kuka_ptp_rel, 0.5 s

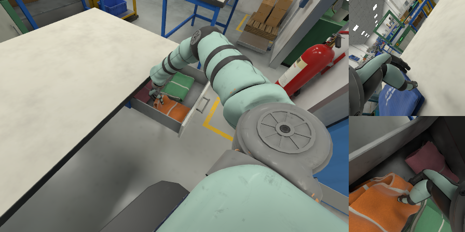R joints 88 54 -133 66 134 -32 0, 518 -391 669, -45 -22 -86, 82 27 -50, 10, tips 11 20 105, 18 43 106, 3 43 106. L joints 65 106 -52 131 78 -60 79, 483 332 1002, 17 0 -99, -99 0 -17, 35, tips 13 -15 105, 17 -63 106, 3 -63 106. Torso joints 198. Base. Head -43 49. Camera 142 -53 1306, 34 -45 -83, -67 -73 13

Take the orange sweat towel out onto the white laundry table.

R: PTP_REL {A1 1.05, A2 1.64, A3 0.45, A4 1.42, A5 1.16, A6 -2.57, A7 0.67}
R: GRIP(0.0)
R: SET_index({index_x -0.1, index_y 0.9, index_z 1.0})
L: PTP_REL {A1 -0.03, A2 -0.01, A3 -0.01, A4 0.01, A5 -0.05, A6 0.02, A7 0.03}
L: GRIP(35.3)
